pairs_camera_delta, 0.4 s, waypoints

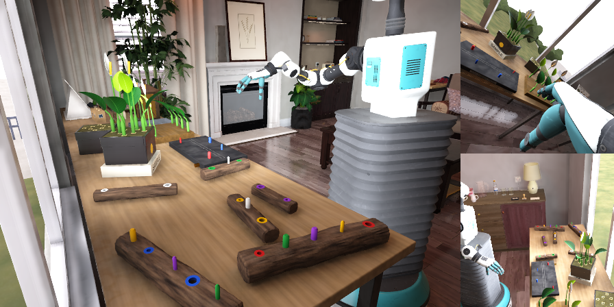R 99 -293 1393, -31 90 31, -91 -20 -35, 96, tips 15 -12 123, 21 106 124, 4 106 125, -13 107 122, -28 104 102. Base. Camera 383, -2 -95 -32

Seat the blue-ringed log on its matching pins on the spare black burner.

position x=-2 y=+9 z=-2 rotation rx=-0.3 ry=+0.9 rz=+3.0
